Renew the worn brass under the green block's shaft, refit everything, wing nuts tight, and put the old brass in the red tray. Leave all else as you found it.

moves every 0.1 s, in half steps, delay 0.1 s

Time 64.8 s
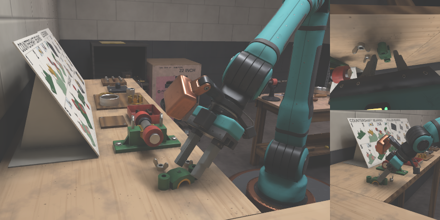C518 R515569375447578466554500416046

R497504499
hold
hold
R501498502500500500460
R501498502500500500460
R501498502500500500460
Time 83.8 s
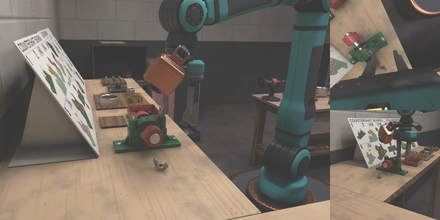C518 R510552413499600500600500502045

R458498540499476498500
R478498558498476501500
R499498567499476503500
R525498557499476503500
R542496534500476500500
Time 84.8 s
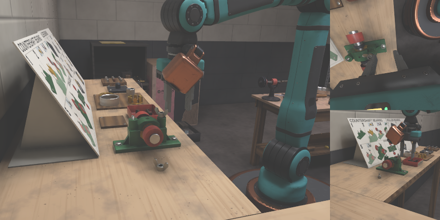C518 R512552420499600500593501537045

R455500482499474498500
R450498512499474498500
R453498538498476501500
R464500534498480501500
R476502507
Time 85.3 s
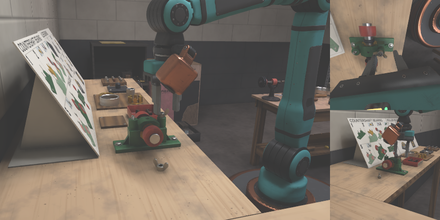C518 R504552419501600500584500554045

R488508484501496502500
R498512480
R502512492
R503506501
hold
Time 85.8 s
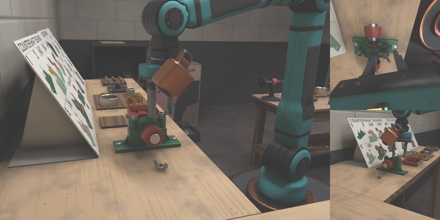C518 R501554417500600500582500557046

hold
hold
R501498502500500500460
R501498502500500500460
R501498502500500500460
R501496502500500500478
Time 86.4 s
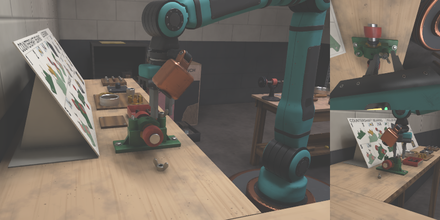C518 R501555418500600500582500557022

hold
hold
R501496502500510500500
R501496502500548500500
R501496502500588500500
R501496502500620500500
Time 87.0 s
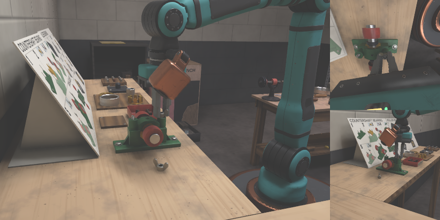C518 R501555418500600500590500544016

R501496502500630500500
R501496502500630500500
R501496502500624500500
R501496502500616500500
R501496502500608500500
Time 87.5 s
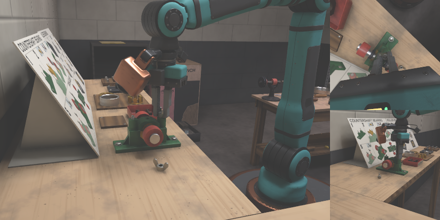C518 R501555418500600500589500454016

R501496502500600500500
R501496502500594500500
R501498502500582500500
R501498502501572502500
R501498502500558500500
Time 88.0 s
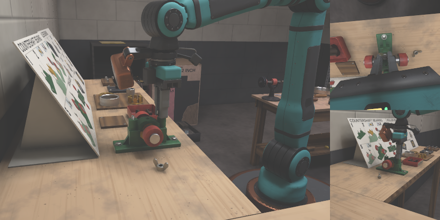C518 R501555418500600500539500408016

R501498502500546500500
R501498502500530500500
hold
hold
hold
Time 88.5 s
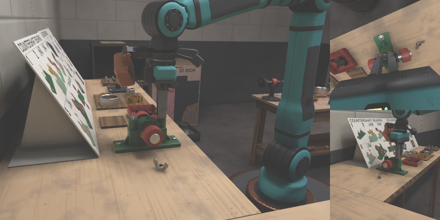C518 R501555418500600500518500402016

R501498502500508500520
hold
hold
hold
R503494501
